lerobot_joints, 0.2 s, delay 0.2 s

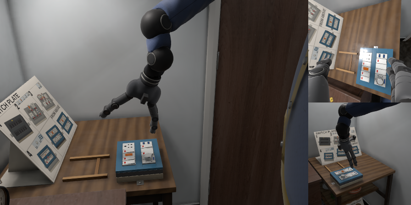R joints 93 57 -118 132 -62 -45 -55, 641 -306 177, 49 -6 -87, -74 -55 -38, 152, tips 0 -92 177, 15 91 178, -15 90 178. Torso joints 831. Base. Camera 194 372 567, 42 -82 -38, -89 -45 -3
{"j1.pos": 92.5, "j2.pos": 56.6, "j3.pos": -117.8, "j4.pos": 131.6, "j5.pos": -61.6, "j6.pos": -44.9, "j7.pos": -54.8, "grip.pos": 100, "thumb_x.pos": 0.0, "thumb_y.pos": -91.6, "thumb_z.pos": 177.0, "index_x.pos": 15.2, "index_y.pos": 91.1, "index_z.pos": 177.8, "middle_x.pos": -15.2, "middle_y.pos": 90.0, "middle_z.pos": 178.0, "t1.pos": 831.4, "forward.pos": 0.0, "left.pos": 0.0, "turn_left.pos": 0.0}

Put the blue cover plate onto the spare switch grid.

{"j1.pos": 87.3, "j2.pos": 61.0, "j3.pos": -119.0, "j4.pos": 135.7, "j5.pos": -41.6, "j6.pos": -68.7, "j7.pos": -72.9, "grip.pos": 100, "thumb_x.pos": 0.0, "thumb_y.pos": -91.6, "thumb_z.pos": 177.0, "index_x.pos": 15.2, "index_y.pos": 91.0, "index_z.pos": 177.9, "middle_x.pos": -15.2, "middle_y.pos": 89.1, "middle_z.pos": 178.2, "t1.pos": 833.7, "forward.pos": 0.0, "left.pos": 0.0, "turn_left.pos": 0.0}
